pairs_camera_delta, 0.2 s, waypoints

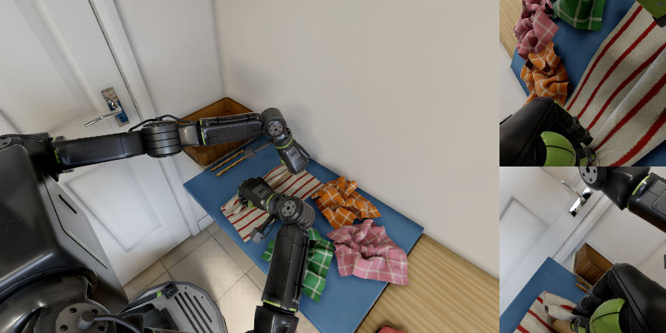R -21 105 749, -28 36 89, -61 -78 12, 0, tips 13 37 126, 19 50 125, 5 51 126, -12 47 121, -28 49 110. L 141 4 842, 12 19 98, -63 -74 22, 0, tips 15 -40 125, 22 -54 126, 3 -48 126, -12 -47 121, -28 -49 109. Base. Camera 669, -4 -69 -72

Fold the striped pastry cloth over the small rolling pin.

R: position x=+5 y=+6 z=+0 rotation rx=+2.1 ry=-1.3 rz=+1.2 grip=+1 thumb thumb_x=+4 thumb_y=+27 thumb_z=-11 index index_x=+1 index_y=-14 index_z=-6 middle middle_x=+0 middle_y=-6 middle_z=-3 ring ring_x=+0 ring_y=+0 ring_z=+0 little little_x=+0 little_y=+0 little_z=+0 | L: position x=+4 y=+8 z=-2 rotation rx=+0.5 ry=+1.3 rz=-0.6 thumb thumb_x=+1 thumb_y=-14 thumb_z=-5 index index_x=-1 index_y=+9 index_z=-3 middle middle_x=+1 middle_y=+4 middle_z=-2 ring ring_x=+0 ring_y=+0 ring_z=+0 little little_x=+0 little_y=+0 little_z=+0 | base forward=+0 left=+0 turn_left=+0.0
